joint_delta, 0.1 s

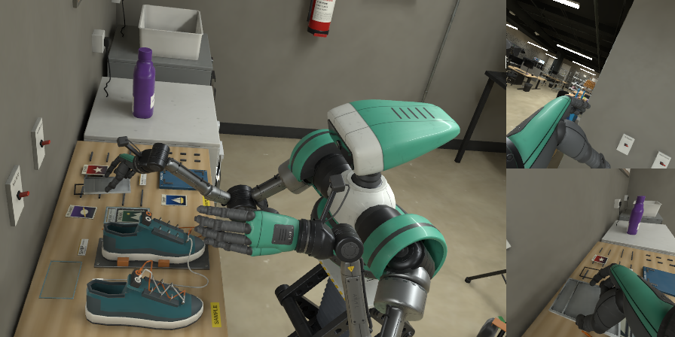R joints 42 18 1 94 -22 -95 92, 617 -434 167, 60 -6 -80, -10 -100 0, 40, tips 16 9 125, 15 84 125, 6 45 63, -10 42 56, -22 42 51. L joints 55 43 2 127 55 -70 79, 496 193 510, 53 -80 -28, -82 -41 -39, 96, tips 15 12 123, 21 -106 124, 4 -106 125, -13 -107 122, -28 -104 102. Torso joints 254. Base. Camera 782 865 1062, -37 -77 -53, -93 35 15

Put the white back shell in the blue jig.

R427522561582530486472484t500513499i502487499m500500500r500500500l500500500 B500500500
